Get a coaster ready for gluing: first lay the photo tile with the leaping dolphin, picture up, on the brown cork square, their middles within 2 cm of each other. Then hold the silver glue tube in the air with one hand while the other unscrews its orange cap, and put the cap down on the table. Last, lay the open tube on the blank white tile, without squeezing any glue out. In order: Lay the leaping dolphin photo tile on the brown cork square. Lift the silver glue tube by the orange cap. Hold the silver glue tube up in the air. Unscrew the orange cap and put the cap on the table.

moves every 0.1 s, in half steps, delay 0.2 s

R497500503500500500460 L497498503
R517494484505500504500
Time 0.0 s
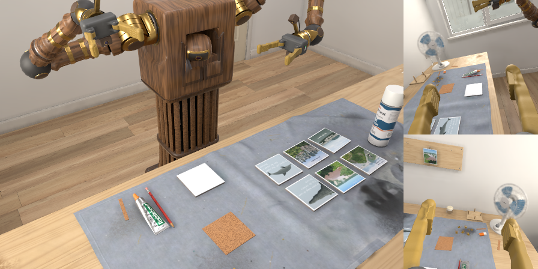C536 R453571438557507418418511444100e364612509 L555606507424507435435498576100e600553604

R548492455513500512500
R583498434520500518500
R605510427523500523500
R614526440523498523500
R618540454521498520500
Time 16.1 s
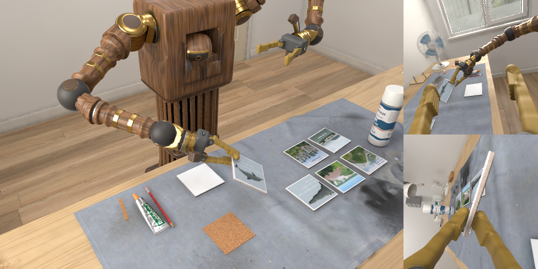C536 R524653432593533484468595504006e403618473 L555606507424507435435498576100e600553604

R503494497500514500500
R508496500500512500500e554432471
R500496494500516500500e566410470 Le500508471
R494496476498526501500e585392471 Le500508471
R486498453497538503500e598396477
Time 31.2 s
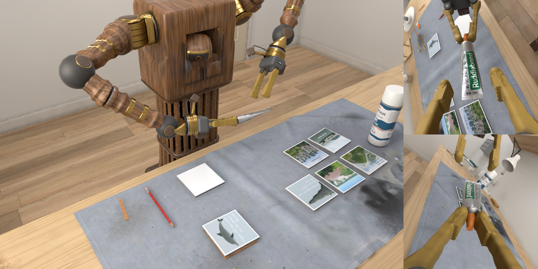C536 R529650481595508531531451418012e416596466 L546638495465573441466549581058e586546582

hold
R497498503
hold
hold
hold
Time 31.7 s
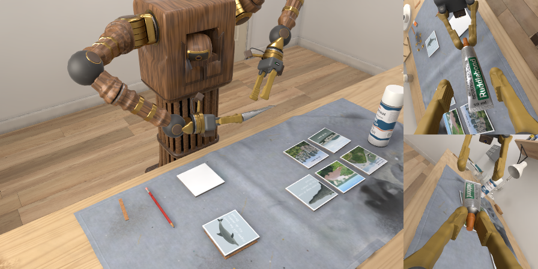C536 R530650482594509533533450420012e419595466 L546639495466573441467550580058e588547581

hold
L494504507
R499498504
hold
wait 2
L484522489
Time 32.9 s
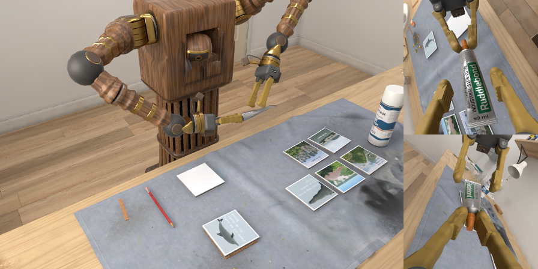C536 R530650482594509533533450420012e419595466 L543645490466573441467549581058e592557575

L486522490
hold
L493504502
hold
hold
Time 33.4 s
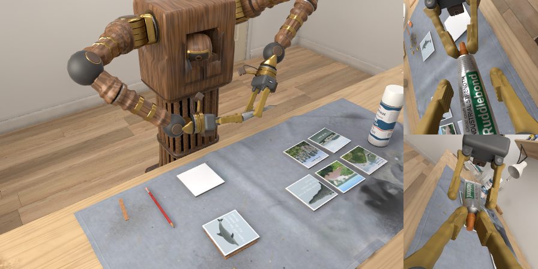C536 R530649482594509533533450420012e419595466 L540650486466573441467550580058e593563571

hold
L494504507500500500467
hold
hold
hold
hold
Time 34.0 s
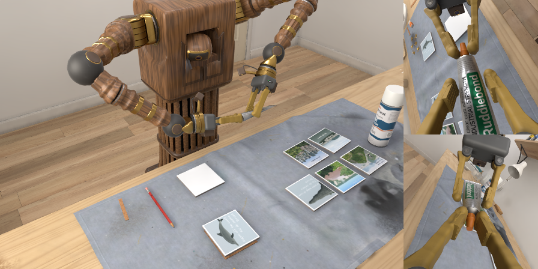C536 R530649482594509533533450420012e419595466 L540650486466573441467550580033e594564571

hold
L496502505502500501491
hold
hold
hold
hold
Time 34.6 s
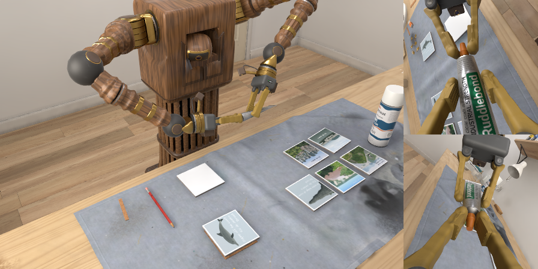C536 R530649482594509533533450420012e419595466 L540650486465573441467549580033e593563570

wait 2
R497482503e530480496 L494486507
R497462503e530464498 L494468507
R499438504e527442501 L494444507
R499426504e524432504 L494432507500500500500
R499426502 L496432505
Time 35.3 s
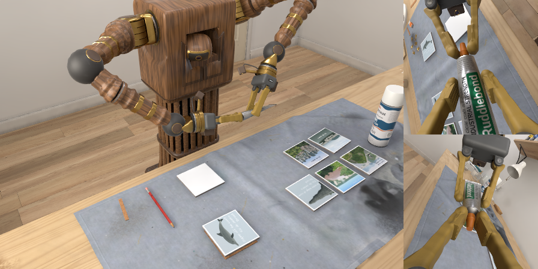C536 R530646482594509533533450420012e419590466 L540647486465573441467549581033e590557571

R499438502493500496500 L496442505
R499460504460504479500 L496464505
R497480503420508459500
R497494503389514445500e481584493 L496496505
R497500503374516438500
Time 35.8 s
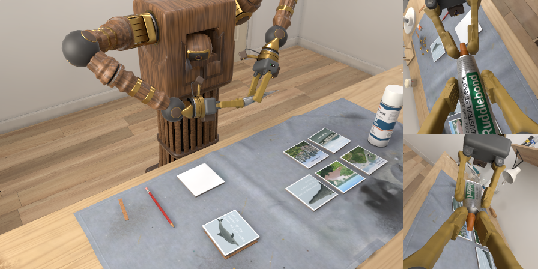C536 R530634482595506530526435429012e415584467 L541634486465573441467549581033e575540574

R497500503368518437500e500590494
R497500503368518437500
R497502503366518436500
R499502502366518436500e533558493
R499502502368518437500
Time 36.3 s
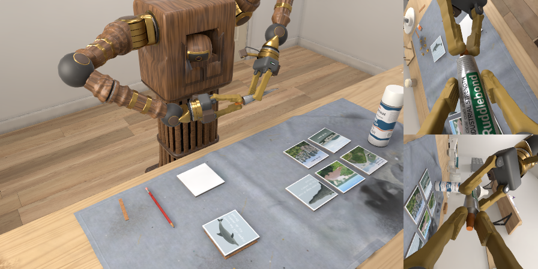C536 R530634482597487522487401498012e412601467 L540634486466573441467549581033e572540574

R499502502368518437500
R498502501368518437500e545542494
R498500501368518437500
R498500501368518437500
R498500501370518437500e543524495
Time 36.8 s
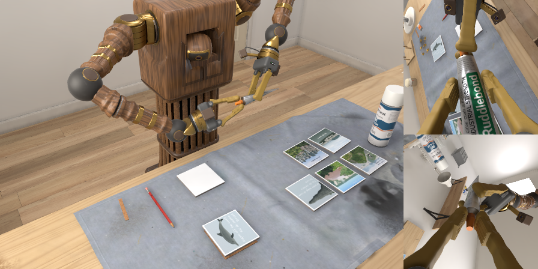C536 R530635482589468533456453576012e417610467 L541634486466573441467549581033e574540574

R499500502370518437500
R498500501371518435500 L496502505
R498498499371518435500e544486491
R498498499369518435500e551458487
R499498502368518437500e549436487
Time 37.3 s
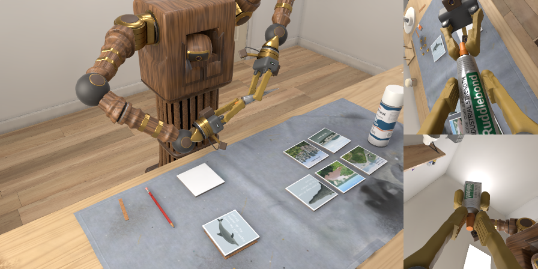C536 R530635482579469553467551580012e421611466 L541634486466573441467549581033e574540574

R498498501368518437500e547422488
R498496501368518437500e539422494
R498496501368516437500e530428498
R498496501368516437500e518438501
R497496503368516437500e507446504
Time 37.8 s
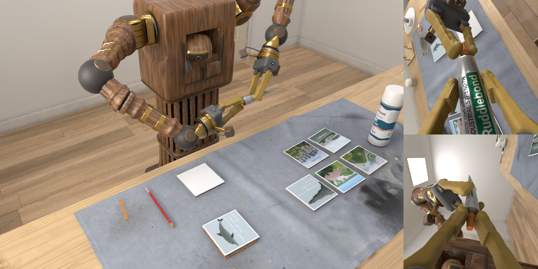C536 R530634482577489563510599506012e425595464 L541634486465573441467549581033e574540574

R495496503369516435500e496458505
R497496503368516437500e484474506
R497498503368516437500
R497498503373514440500e470514504
R495498503408510456500
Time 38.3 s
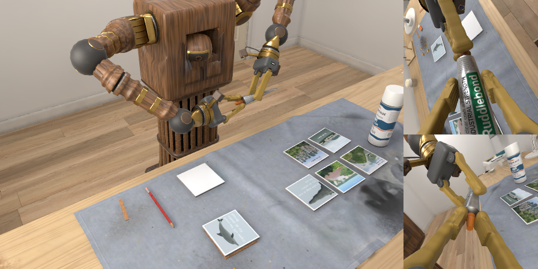C536 R530634482584508554543552426012e419586466 L541634486465573441467549581033e574540574

R495498503449506476500
R498498501480502490500
hold
hold
hold
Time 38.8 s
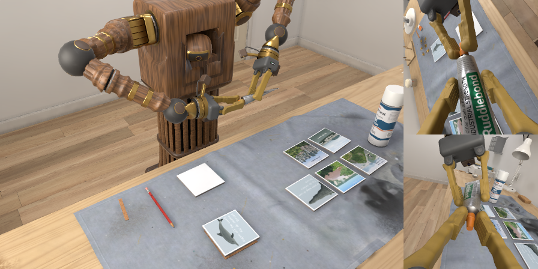C536 R530634482589512544544500410012e414589467 L540634486465573441467549581033e574540574

R497498503500500500517
hold
hold
hold
hold
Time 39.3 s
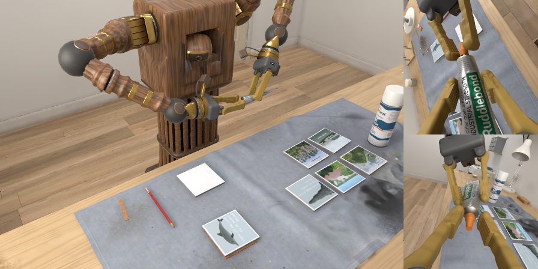C536 R530634482589512544544500410029e414589467 L540634486465573441467549581033e573540574

hold
R499500502522498510500
R499500502563494526500
R499500502600490542500
R499498502624488553500
R498500501632488557500
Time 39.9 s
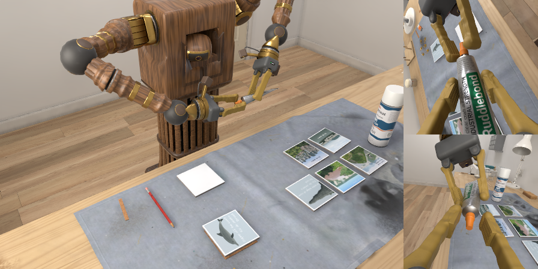C536 R530634482587509549545528415029e418586467 L541634486466573441467549581033e573540574

R498498501633488559500
R498500501635490560500e575518490
R498500501634490562500
R498500501634490562500
R496500501632490563500e549524495
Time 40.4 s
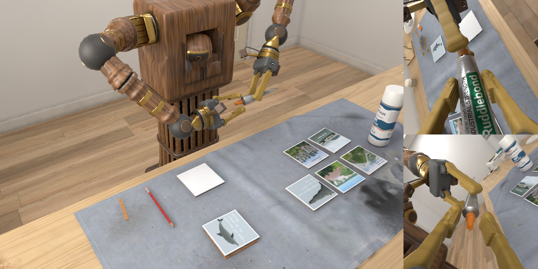C536 R530634481582492557517598490029e430584465 L541634486465573441467549581033e574540574

R497500503631490565500
R497500503631490567500
R497500503630490569500e534508499
R497498503630490569500
R495500503628488570500
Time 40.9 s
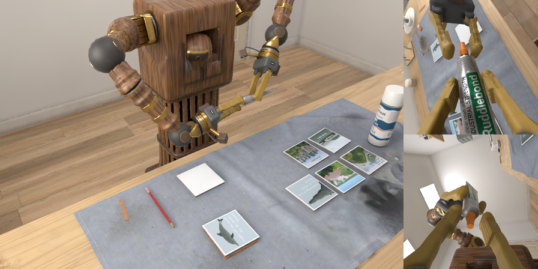C536 R530635481584481551477572566029e435585465 L541634486465573441467549581033e573540574

R495498505628486570500e526488503
R497498503628484570500
R497498503630482571500
R497498503630480571500e534484505
R497498503628480568500
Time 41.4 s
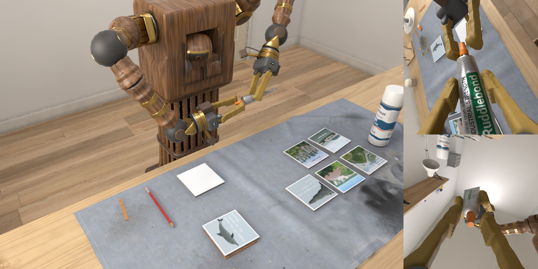C536 R529635481589483542455468583029e437580466 L540634486465573441467549581033e573540574

R498498501628478568500
R498500501629478567500
R498498501609480557500
R499498502571488536500
hold
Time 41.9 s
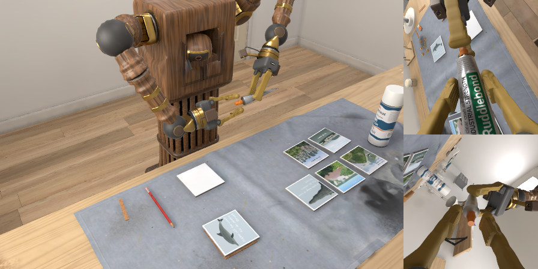C536 R529635481590488543475406525029e442574468 L541634486465573441467549581033e574540574

hold
hold
R497498503
R497498503500500500470
hold
hold
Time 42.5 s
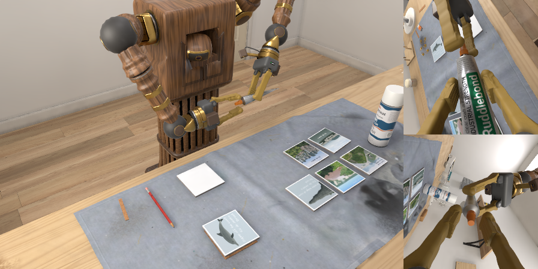C536 R529635481589489543482402511029e443573468 L541634486465573441467549581033e574540574

hold
hold
hold
hold
hold
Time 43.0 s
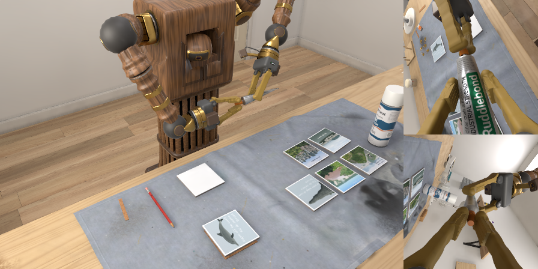C536 R529635481589489543482402510009e443573468 L541634486465573441467549581033e574540574

R497498503460504481500e504518495 L496502505500498500508
R497498503421510462500
R497498503390514447500
R497498503379516442500e490526491
R497498503377516441500
R497498503375516441500
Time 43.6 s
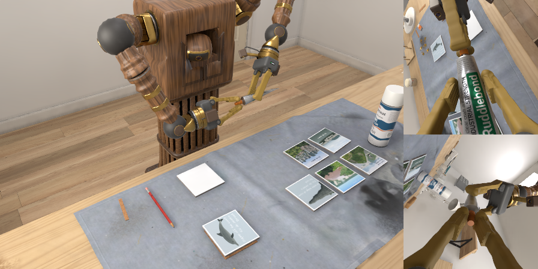C536 R529634481589488544466420548009e440575468 L540634486466573441467549581033e574540574

R497498503375516441500e490532491
R497498503373516440500
R496498505375516441500
R496498505375516441500
R496500505376516439500e492536492
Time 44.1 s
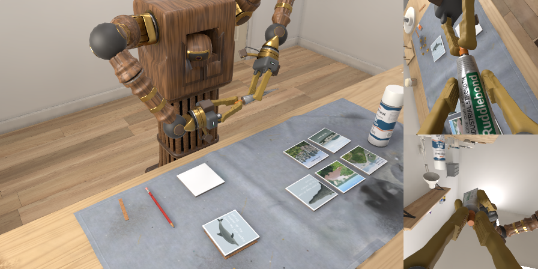C536 R529634482589489544457512590009e435578467 L541634486466573441467549581033e574540574

R496500505374516438500 L497502503
R497500503374516438500
R497500503373516440500e489538493
R497500503375516441500
R497500503375516441500
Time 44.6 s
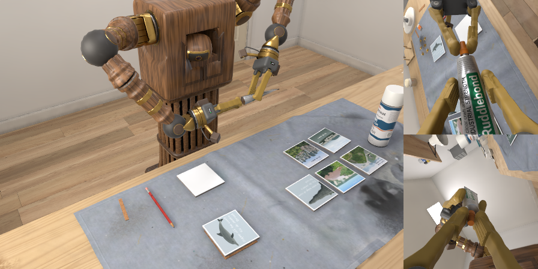C536 R529634482589489544485583553009e429582466 L540634486466573441467549581033e573540574

R497502503375516441500
R497502503376516439500
R497502503376516439500e491544495
R498500501375516441500
R498500501375516441500
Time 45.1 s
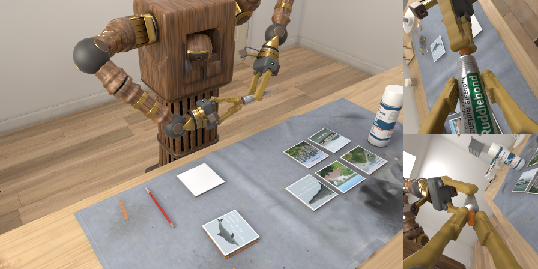C536 R529635482589488543530587462009e423588465 L541634486466573441467549581033e573540573

R498500501380514444500
R498500501412510459500
R498498501451506476500
R498498501
hold
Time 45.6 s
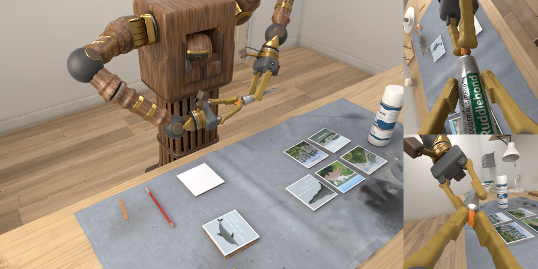C536 R529635482589489544545530416009e418593466 L541634486466573441467549581033e573540574

hold
hold
R492500500
R481502495
R457504484
R438506475
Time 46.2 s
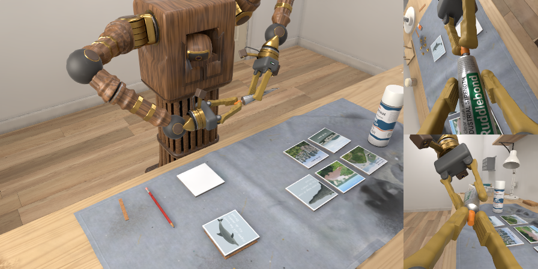C536 R528635481589489544545526414009e418594466 L541634486466573441467549581033e573540574

R446504479
L496502505498500499500
hold
hold
R498498501
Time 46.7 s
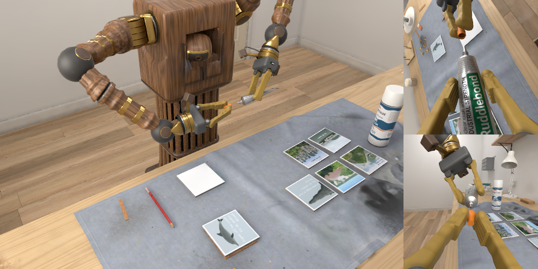C536 R520636477589489543545526414009e412593467 L540634486466573441467549580033e574540574

hold
R480504488498502508500 L483512493501494504500
R449516465492506523500e479480509 L457530474503482513500
R416526442488510536500e457464519 L439542452504472522500e577628432
R398534426486510544500 L432546440503464526500
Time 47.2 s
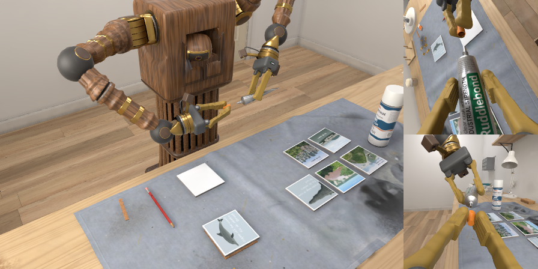C536 R519637477590490543544526414009e410591468 L540635486466573441466549580033e577543572

R393534423485510546500e478434521 L436542433503460528500
R389534422485510548500e508416515 L436540433500458529500
R387534421484512550500e539400511 L432542430500458529500
R385532421484512550500e561398506 L430544431500458529500
R385532419482512549500e579408501 L430544431502460530500
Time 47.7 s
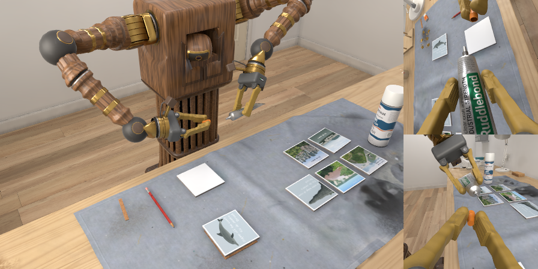C536 R499644462591520536530529409009e400578475 L527643472469569435439539570033e588572559

R385530419482510549500e583426498 L429544433503460528500
R385532419482510549500e589444493 L429544433503460528500
R385532419484510550500e588462489 L429546433503460528500
R385532421484510550500e581478485 L427544432503460528500
R385532421484512550500e584492480 L427544434503460528500
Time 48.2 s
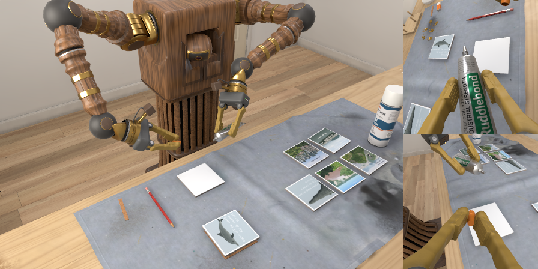C536 R477651445581553525513525404009e411561477 L514652457475565428416523550033e578592545

R387532421482512549500e585504476 L429544435503460528500
R387530421482512549500 L429544435501460527500
R387530421482510549500 L442538447502468523500
R385530421484510550500e569540467 L461522469500480515500
R385530421484510550500e572552464
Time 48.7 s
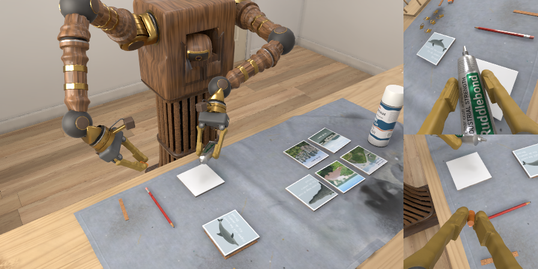C536 R455658429561578512498517401009e422558476 L501661443483563424403505525033e559607536

R387530421484512550500e568560463
R387530421482512549500 L496500505
R385530421482512549500
R384530423483510547500 L496500505500500500500
R384528423482510549500
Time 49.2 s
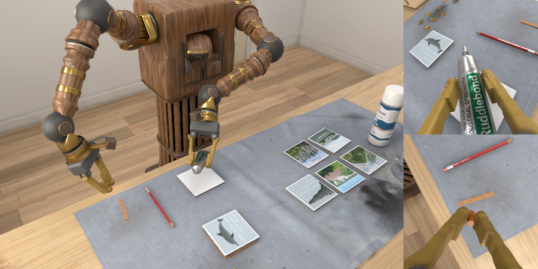C536 R432664412533595500487504401009e431565471 L497663439485562423402500519033e556609535

R395530430483510545500e539606465
R413532441485508539500
R438536460490506528500
R463538477493504517500
R479540492
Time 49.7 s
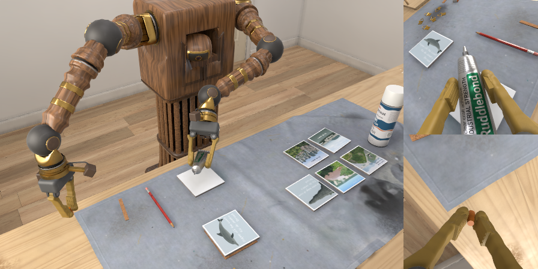C536 R411671398503599489481489402009e435579466 L497664439485562423402500519033e556609535

R492540500497500503500
R497532503
R499520504
hold
R500500506
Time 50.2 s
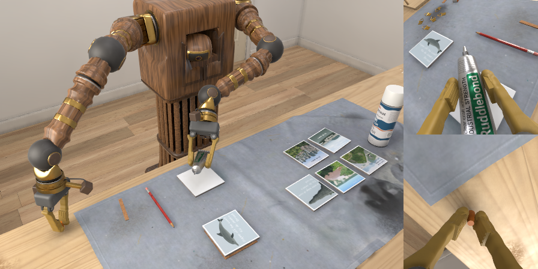C536 R407679395497599487481486403009e435586465 L497664439485562423402500519033e556609535

hold
hold
hold
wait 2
R501496504
hold
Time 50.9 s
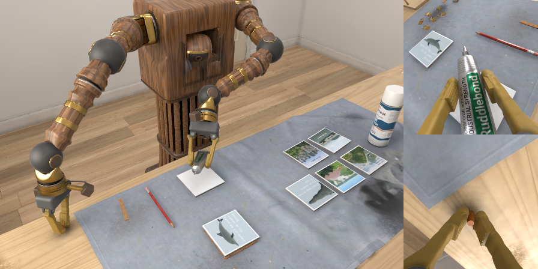C536 R407680395497599487481486403009e435586465 L497664439485562423402500519033e556609535

hold
hold
R498496506500500500521
hold
hold
hold
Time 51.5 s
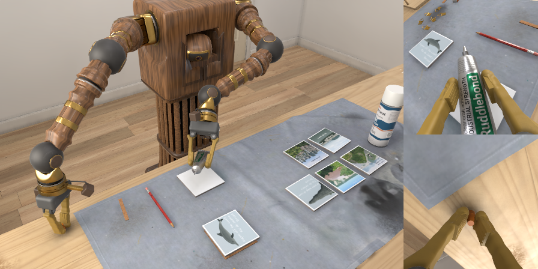C536 R408679395497599487481486403019e435586465 L497664439485562423402500519033e556609535

R498492506
R500470508
R501442513 L498504506
R505420528 L501524504
R508412548 L501548504
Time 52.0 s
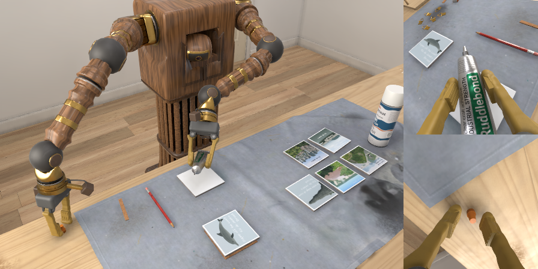C536 R408675396497599487481486403030e436584465 L497664439485562423402500519033e556609535

R514416577 L501552502
R518422602 L501544504
R522428622 L500530506
R524432633e541398561 L500526506
R523434635 L500524506
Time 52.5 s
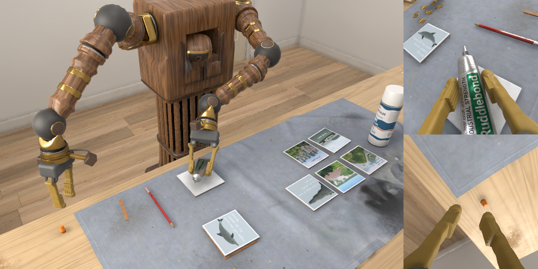C536 R411660410497599486481486403030e442561474 L498672439485562423402500519033e554615536

R521438628 L498522506
R516454594 L498516508
R508474554
hold
hold
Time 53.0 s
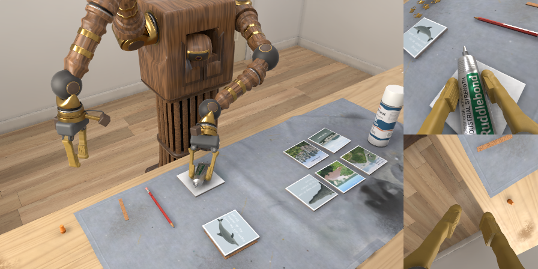C536 R415650431497599486481485403030e445542488 L498676439485562423402500519033e553618536

hold
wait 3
R495498503
L500496506
hold
hold
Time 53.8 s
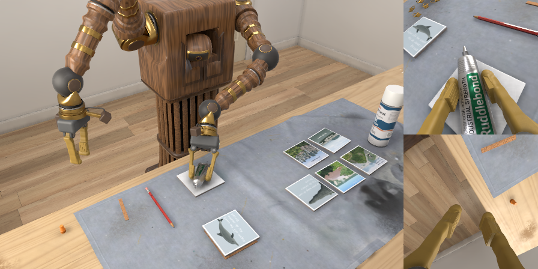C536 R415650432497599487481487403030e445542488 L498676439485562423402500519033e553618536

hold
L498500506
hold
L498500506500500500523
hold
hold
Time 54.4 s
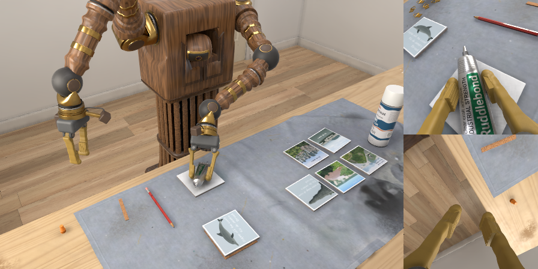C536 R415650432497599487481487403030e445542488 L498676439485562423402500519033e554618536

hold
hold
hold
L500492515
L504478530
